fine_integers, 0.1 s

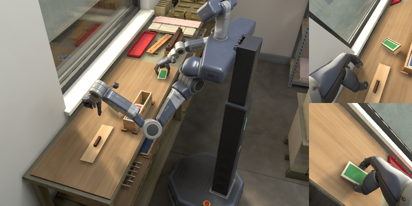R 489 -275 830, 0 0 -100, 95 30 0, 51, tips 15 14 124, 23 80 125, 6 80 125, -10 41 58, -22 41 52. L 513 430 1031, 0 0 -100, -90 43 0, 53, tips 15 -12 124, 24 -81 125, 7 -80 125, -10 -40 66, -22 -39 59. Base. Camera -362 1368 2117, 37 -67 -64, -88 -48 -2
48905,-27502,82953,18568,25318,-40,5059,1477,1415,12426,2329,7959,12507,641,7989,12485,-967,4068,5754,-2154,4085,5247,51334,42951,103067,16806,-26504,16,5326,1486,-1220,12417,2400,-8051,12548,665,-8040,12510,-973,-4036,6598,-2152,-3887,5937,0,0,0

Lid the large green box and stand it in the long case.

48981,-27352,85195,18555,25320,-21,3559,1604,3573,12031,2232,6779,12334,606,6896,12210,-972,4094,5689,-2154,4185,5047,51342,42950,103065,16806,-26504,15,5340,1500,-1156,12424,2397,-8070,12549,662,-8052,12509,-974,-4041,6587,-2134,-3887,5939,-1,1,0
